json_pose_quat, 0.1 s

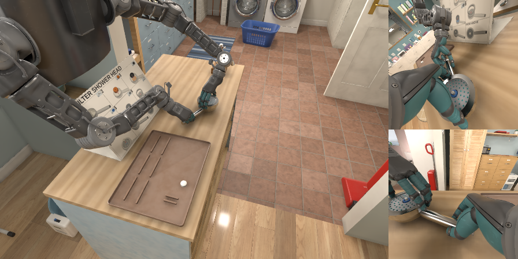R 344 261 15, 12 49 -86, 97 -24 0, 9, tips 15 30 124, 15 62 125, 6 45 63, -10 43 56. L 390 398 45, 1 -1 -100, 28 96 -1, 96, tips 15 14 122, 22 -110 122, 4 -107 125, -12 -102 122. Base. Camera 696 -547 784, -27 67 -69, 93 38 0
{"right": {"position": [0.344, 0.261, 0.015], "rotation": [0.160, -0.760, -0.596, -0.205], "gripper": 0.009, "thumb": [0.015, 0.030, 0.124], "index": [0.015, 0.062, 0.125], "middle": [0.006, 0.045, 0.063], "ring": [-0.010, 0.043, 0.056]}, "left": {"position": [0.390, 0.398, 0.045], "rotation": [0.003, 0.143, 0.990, -0.003], "gripper": 0.096, "thumb": [0.015, 0.014, 0.122], "index": [0.022, -0.110, 0.122], "middle": [0.004, -0.107, 0.125], "ring": [-0.012, -0.102, 0.122]}, "base": [0.000, 0.000, 0.000]}

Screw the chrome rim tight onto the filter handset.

{"right": {"position": [0.343, 0.261, 0.017], "gripper": 0.000, "thumb": [0.016, 0.044, 0.120], "index": [0.017, 0.047, 0.120]}, "left": {"position": [0.389, 0.399, 0.043], "rotation": [0.000, 0.234, 0.972, 0.002], "gripper": 0.092, "thumb": [0.012, -0.008, 0.125], "index": [0.021, -0.085, 0.128], "middle": [0.005, -0.093, 0.127], "ring": [-0.012, -0.097, 0.123]}}
